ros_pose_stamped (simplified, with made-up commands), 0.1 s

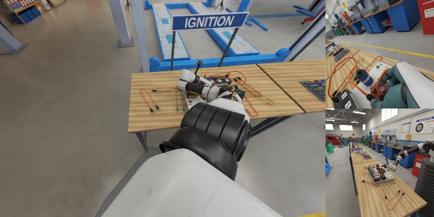R 127 -755 194, -18 -87 -46, -96 26 -12, 17, tips 15 24 124, 14 69 126, 7 44 74, -10 40 66, -22 39 60. Base. Head -52 55. Camera 36 -69 736, 35 -45 -82, -79 -61 0
pose: {position: {x: 0.1267, y: -0.7554, z: 0.1936}, orientation: {x: 0.496, y: -0.697, z: 0.353, w: 0.379}}
gripper: {position: 0.0168}
thumb: {thumb_x: 0.0147, thumb_y: 0.0244, thumb_z: 0.1241}
index: {index_x: 0.0144, index_y: 0.0685, index_z: 0.1257}
middle: {middle_x: 0.0066, middle_y: 0.0439, middle_z: 0.0738}
ring: {ring_x: -0.0100, ring_y: 0.0404, ring_z: 0.0662}
little: {little_x: -0.0217, little_y: 0.0387, little_z: 0.0597}
base: {forward: 0.0000, left: 0.0000, turn_left: 0.000}
head: {pan: -0.913, tilt: 0.961}

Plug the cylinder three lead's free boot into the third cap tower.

pose: {position: {x: 0.1265, y: -0.7546, z: 0.2102}, orientation: {x: 0.493, y: -0.695, z: 0.353, w: 0.386}}
gripper: {position: 0.0179}
thumb: {thumb_x: 0.0143, thumb_y: 0.0235, thumb_z: 0.1249}
index: {index_x: 0.0143, index_y: 0.0697, index_z: 0.1252}
middle: {middle_x: 0.0065, middle_y: 0.0435, middle_z: 0.0734}
ring: {ring_x: -0.0100, ring_y: 0.0405, ring_z: 0.0663}
little: {little_x: -0.0215, little_y: 0.0386, little_z: 0.0597}
base: {forward: 0.0000, left: 0.0001, turn_left: 0.000}
